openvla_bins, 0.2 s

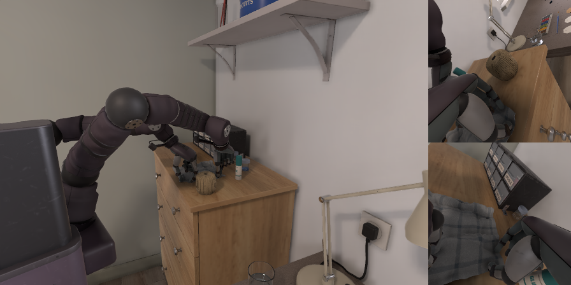R 23 132 1029, -3 96 27, 26 -25 93, 8, tips 15 24 140, 15 60 141, 7 35 80, -9 33 70, -22 32 63. L -114 147 973, 3 93 37, -97 -7 25, 13, tips 15 -21 140, 16 -63 141, 7 -35 80, -9 -32 70, -22 -32 62. Camera 410, 0 -97 -26

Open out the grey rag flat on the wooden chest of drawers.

129 128 126 128 128 128 19 128 128 128 128 128 128 128 128 128 128 128 128 128 128 128 129 129 127 128 128 128 31 128 128 128 127 128 128 128 128 128 128 128 128 128 128 128
